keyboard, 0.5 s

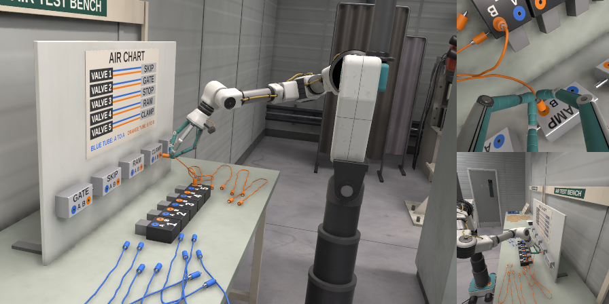R -176 465 1607, -51 85 -10, -80 -52 -30, 1, tips 0 -2 199, 9 7 199, -7 3 198. Base. Camera 607, 2 26 97, 100 -7 0

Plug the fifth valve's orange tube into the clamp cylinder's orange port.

> a4 w1 x1
